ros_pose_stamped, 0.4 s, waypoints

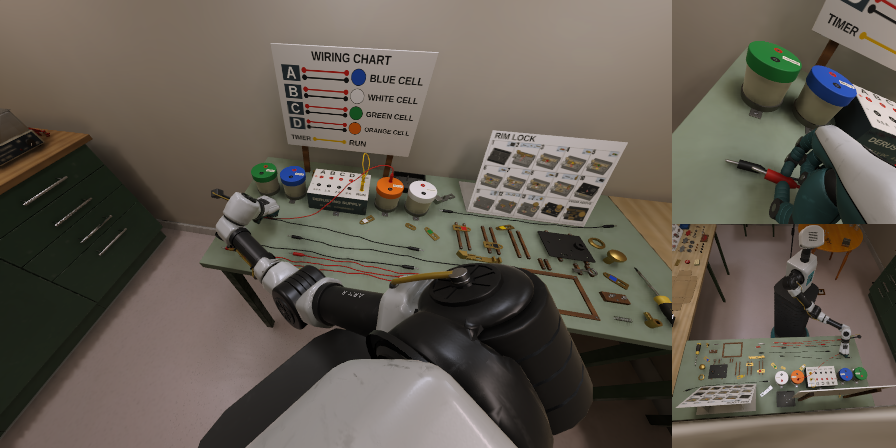R 649 -176 34, 22 9 -97, 49 -87 3, 0, tips 18 36 106, 19 56 108, 7 45 63, -10 42 56, -22 42 51. Base. Head -38 50. Camera 57 -49 657, 50 -40 -77, -61 -79 1
pose: {position: {x: 0.6491, y: -0.1757, z: 0.0340}, orientation: {x: -0.961, y: -0.251, z: -0.119, w: 0.014}}
gripper: {position: 0.0000}
thumb: {thumb_x: 0.0184, thumb_y: 0.0355, thumb_z: 0.1058}
index: {index_x: 0.0189, index_y: 0.0556, index_z: 0.1083}
middle: {middle_x: 0.0066, middle_y: 0.0451, middle_z: 0.0631}
ring: {ring_x: -0.0100, ring_y: 0.0423, ring_z: 0.0560}
little: {little_x: -0.0218, little_y: 0.0415, little_z: 0.0513}
base: {forward: 0.0000, left: 0.0000, turn_left: 0.000}
head: {pan: -0.662, tilt: 0.871}

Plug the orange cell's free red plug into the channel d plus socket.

pose: {position: {x: 0.6310, y: -0.2583, z: 0.0742}, orientation: {x: -0.920, y: -0.382, z: -0.069, w: -0.053}}
thumb: {thumb_x: 0.0195, thumb_y: 0.0514, thumb_z: 0.0965}
index: {index_x: 0.0216, index_y: 0.0401, index_z: 0.0968}
middle: {middle_x: 0.0066, middle_y: 0.0451, middle_z: 0.0630}
ring: {ring_x: -0.0104, ring_y: 0.0419, ring_z: 0.0564}
little: {little_x: -0.0211, little_y: 0.0407, little_z: 0.0520}
base: {forward: 0.0000, left: -0.0001, turn_left: 0.000}
